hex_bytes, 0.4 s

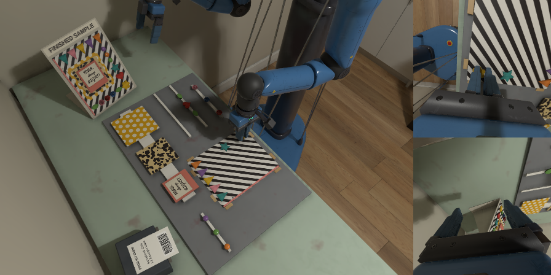R -225 738 934, -30 93 -22, 59 0 -81, 94. L 116 855 555, -1 100 -7, -80 -5 -60, 13. Base. Camera 1692, 0 84 54, 100 0 0

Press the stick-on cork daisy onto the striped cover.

8008008008008008000008358277FA7B1860800EE2800800800
